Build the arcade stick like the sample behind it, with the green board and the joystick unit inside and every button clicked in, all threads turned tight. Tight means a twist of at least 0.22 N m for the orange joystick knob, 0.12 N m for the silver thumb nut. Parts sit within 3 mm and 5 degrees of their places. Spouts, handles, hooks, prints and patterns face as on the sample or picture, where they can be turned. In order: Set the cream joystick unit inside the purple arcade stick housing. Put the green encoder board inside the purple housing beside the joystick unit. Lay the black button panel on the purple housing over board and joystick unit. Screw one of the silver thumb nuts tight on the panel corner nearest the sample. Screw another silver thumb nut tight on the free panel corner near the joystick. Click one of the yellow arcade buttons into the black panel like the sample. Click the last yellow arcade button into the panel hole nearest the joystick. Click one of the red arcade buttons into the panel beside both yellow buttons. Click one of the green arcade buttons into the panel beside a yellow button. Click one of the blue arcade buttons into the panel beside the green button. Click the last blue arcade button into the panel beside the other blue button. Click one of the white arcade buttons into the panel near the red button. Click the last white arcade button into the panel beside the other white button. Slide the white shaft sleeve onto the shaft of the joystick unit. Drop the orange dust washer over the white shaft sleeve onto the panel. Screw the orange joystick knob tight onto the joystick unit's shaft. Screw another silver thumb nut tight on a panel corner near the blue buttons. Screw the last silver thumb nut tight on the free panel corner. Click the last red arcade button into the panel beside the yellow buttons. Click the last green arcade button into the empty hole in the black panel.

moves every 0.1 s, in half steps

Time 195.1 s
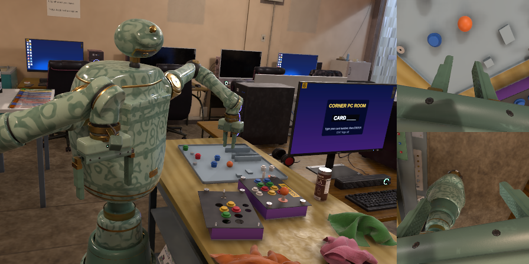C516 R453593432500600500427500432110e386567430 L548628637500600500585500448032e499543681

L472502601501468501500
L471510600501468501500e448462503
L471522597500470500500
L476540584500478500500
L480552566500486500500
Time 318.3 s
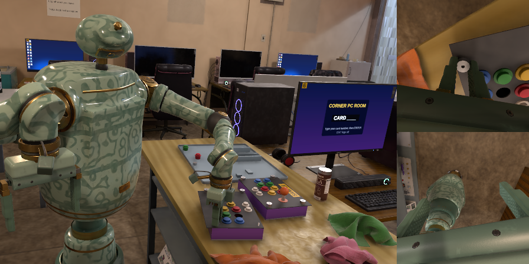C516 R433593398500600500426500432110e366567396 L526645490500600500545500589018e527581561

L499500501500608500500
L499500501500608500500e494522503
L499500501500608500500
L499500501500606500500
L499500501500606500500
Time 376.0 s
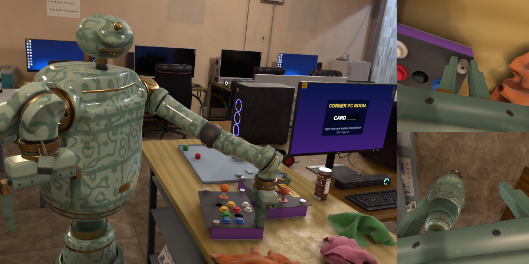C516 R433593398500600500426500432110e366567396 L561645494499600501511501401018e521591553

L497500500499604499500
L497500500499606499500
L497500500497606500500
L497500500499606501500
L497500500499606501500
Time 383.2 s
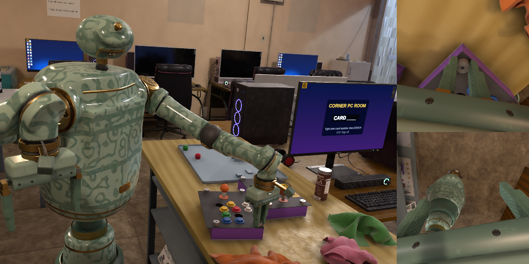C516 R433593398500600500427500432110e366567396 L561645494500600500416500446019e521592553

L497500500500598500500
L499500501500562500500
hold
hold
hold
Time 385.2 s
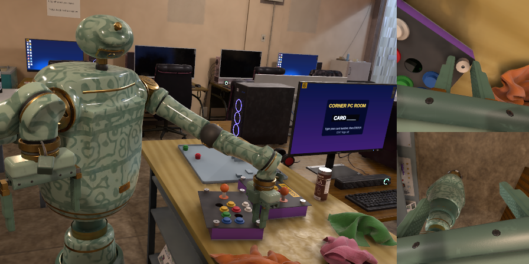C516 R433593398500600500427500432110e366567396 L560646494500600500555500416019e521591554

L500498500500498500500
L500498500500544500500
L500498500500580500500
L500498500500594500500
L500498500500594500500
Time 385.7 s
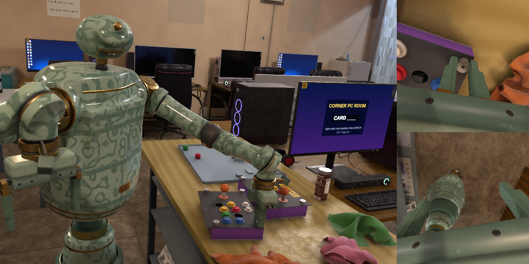C516 R433593398500600500427500432110e366567396 L560646494500600500522500402018e521591554

L500498500500596500500
L500498500500594500500
L500498500500582500500
L500498500500570500500
L500498500500566500500
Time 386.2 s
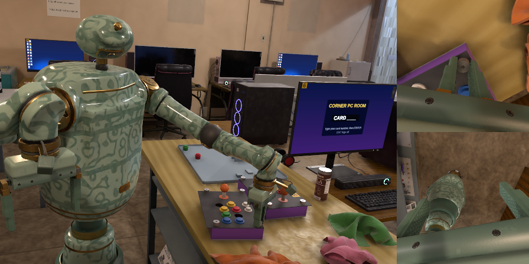C516 R433593398500600500427500432110e366567396 L560646494500600500437500423018e521592554

L500498500500562500500
L499498499500538500500
L499498499500514500500
hold
hold
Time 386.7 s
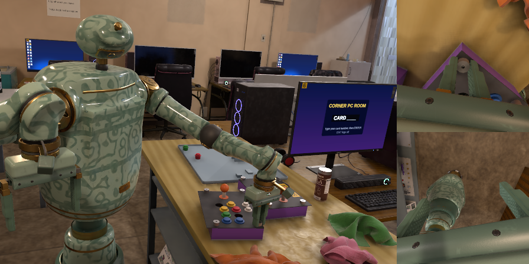C516 R433593398500600500427500432110e366567396 L560646494500600500417500444018e521592554

hold
L499498499500516500500
L499498499500528500500
L499498499499520499500
hold
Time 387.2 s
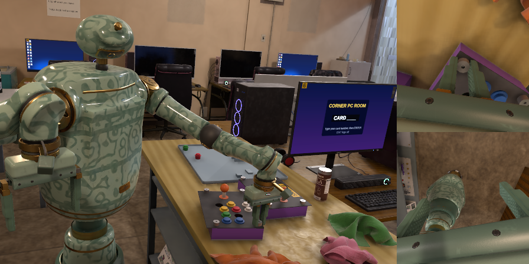C516 R433593398500600500427500432110e366567396 L560646494500600501411500455018e521592554

L499498499500504500500
hold
hold
L499498499500502500510
hold
hold
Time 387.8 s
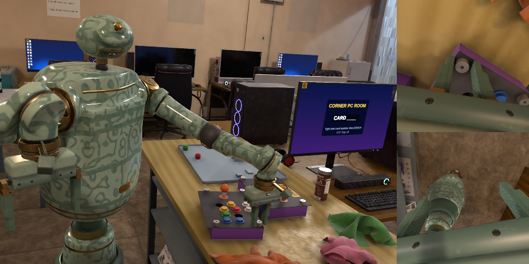C516 R433593398500600500426500432110e366567396 L560645494500600501410500456028e521592553

hold
L501496501
L501478501500496500500
L497454506500490500503
L491436528500478500500
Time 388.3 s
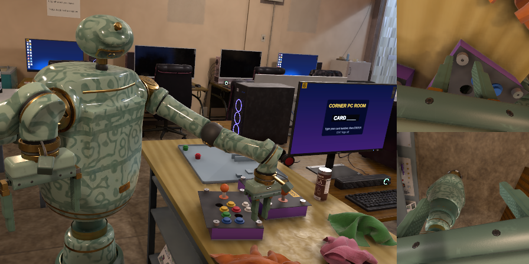C516 R433593398500600500426500432110e366567396 L560638495500600500413500451031e522590554

L486432555500466500500e525478570
L480450580500458500500
L475470598501452501500
L472486604500450503500
L472494607500450503500
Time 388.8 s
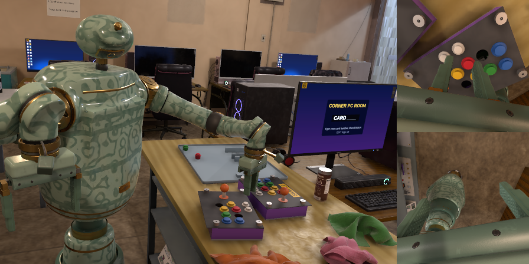C516 R433593398500600500427500432110e366567396 L554628518501600500441500419031e526586581

L471498608500448503500
L471500608503446503500
L471502605503446503500
L471502605500444503500
L471500605500442503500
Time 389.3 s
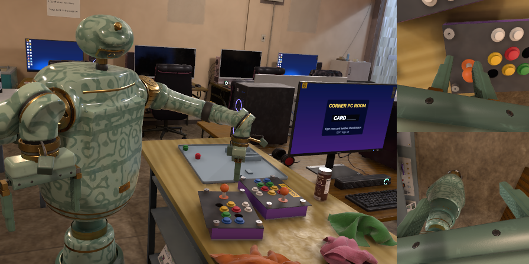C516 R433593398500600500427500432110e366567396 L546628547500600500489500401031e519581611

L471500605501442501500
L472500607501442501500
L472500607501440501500
L472500607501440501500
L471500605501442501500
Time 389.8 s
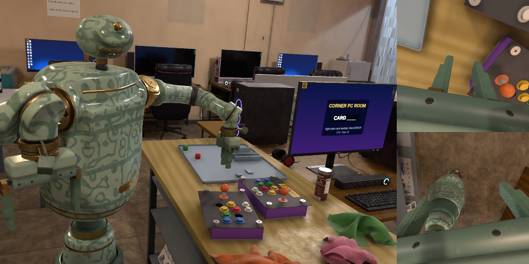C516 R433593398500600500427500432110e366567396 L538628576500600500544500410031e502568635

L472500604500442500500
L474500603500442500500
L472500604501442501500
L472498604501442501500
L472498604500444500500
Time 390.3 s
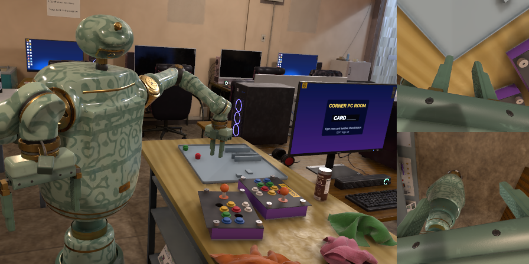C516 R433593398500600500426500432110e366567396 L530628605500600501585500448031e480548647

L472500604500444500500
L474500603500446500500e438456507
L474498603500448500500
L472498604501448501500
L471500603501448501500
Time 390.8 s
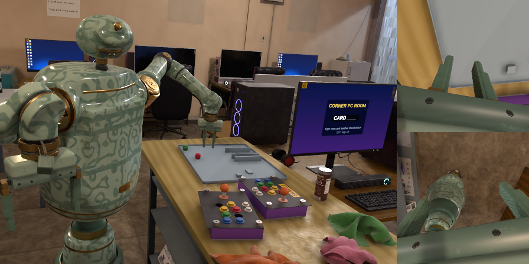C516 R433593398500600500426500432110e366567396 L522628634500600501600500497031e464535649

L472502601500452500500
L472502604500454500500
L474510603501454501500e480502502
L475520598501458501500e489514505
L477538586500468500500
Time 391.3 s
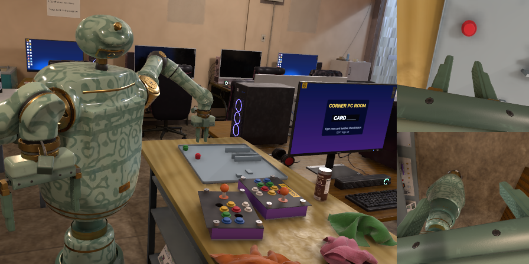C516 R433593398500600500427500432110e366567396 L515631662500600500592500539031e457534649

L482554568500480500500
L491552537503490500500
L497540511503498500500
L500522500
hold
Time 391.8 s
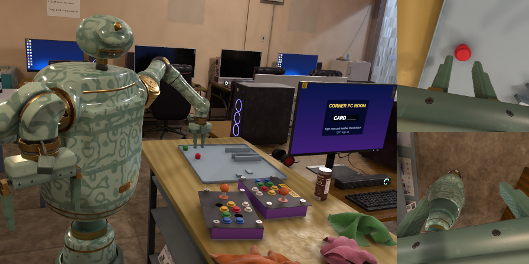C516 R433593398500600500426500432110e366567396 L513642669500600501589500545031e461540650

hold
hold
L500514500
L499528499
L500532500
L500532500
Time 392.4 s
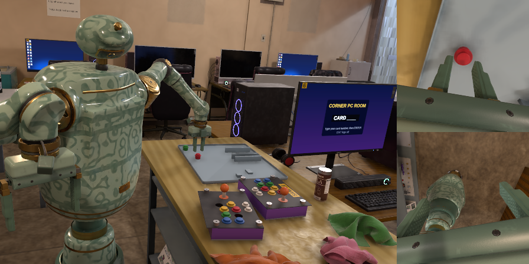C516 R433593398500600500427500432110e366567396 L512647669500600501589500545031e463542651

L500528500
L500520500
L500510500
L500504500
hold
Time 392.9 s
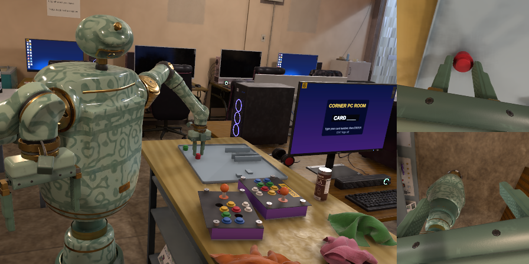C516 R433593398500600500427500432110e366567396 L512651669500600501589500545031e465545651

L500500500500500500469
hold
hold
hold
hold
hold
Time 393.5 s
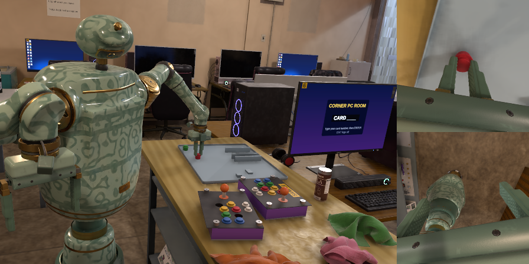C516 R433593398500600500427500432110e366567396 L513651669500600501589500545019e465545651

L500476500
L499446499
L499420493
L503404483500502500500
L512408458499512501500
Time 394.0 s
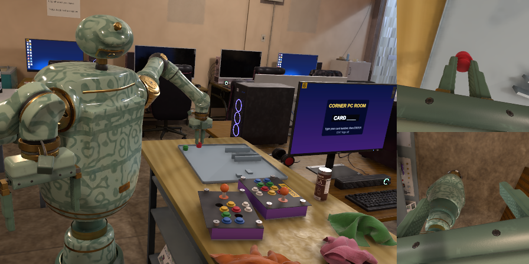C516 R433593398500600500427500432110e366567396 L513632666500600502590499544019e458536649

L521422433499524501500
L527446413499536501500
L529466400499546501500e504496499
L531482393500552500500e516508502
L531492393499554499500
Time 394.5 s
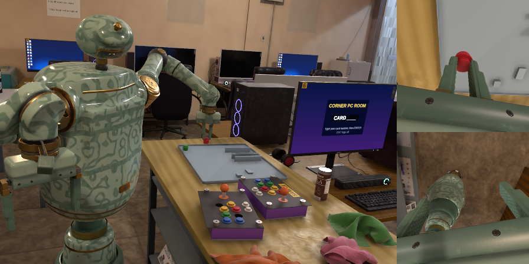C516 R433593398500600500427500432110e366567396 L521621640500600502600500504019e458531648

L528496393497554500500
L526496392499556501500
L523496394500558500500
L521496394497558500500
L518496397497556500500
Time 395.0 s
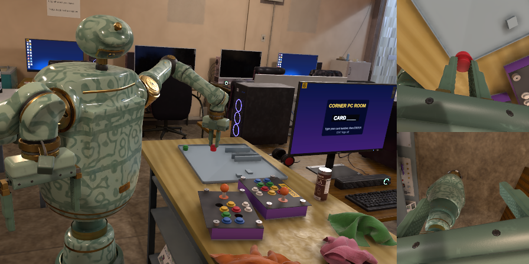C516 R433593398500600500427500432110e366567396 L528620611500600501587501451019e471538648

L515498397500556500500
L514496396500556500500
L512496397500556500500
L508496395499558501500
L505496395497556500500
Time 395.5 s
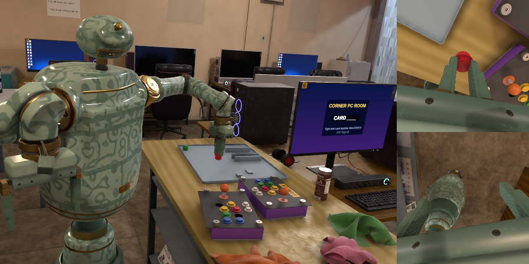C516 R433593398500600500427500432110e366567396 L532620585500600501553501415019e491558643

L504496394499556499500e578584442
L501496391500558500500
L500496390500556500500
L497498390500554500500
L495498388500552500500
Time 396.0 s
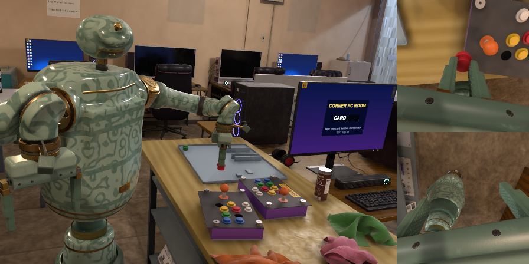C516 R433593398500600500427500432110e366567396 L532619551500600501497501400019e513577622

L494500390499548499500
L492508391499544499500
L492520397499538501500
L495546425497522500500e503554428
L497572459e482568461
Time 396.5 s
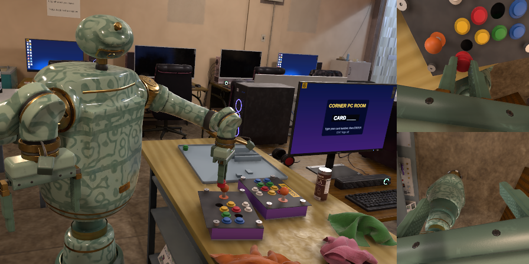C516 R433594398500600500427500432110e366567396 L531626525500600501465501406019e523587595

L497568486e476558487
L499548499e479540498
L499526501
hold
hold
hold
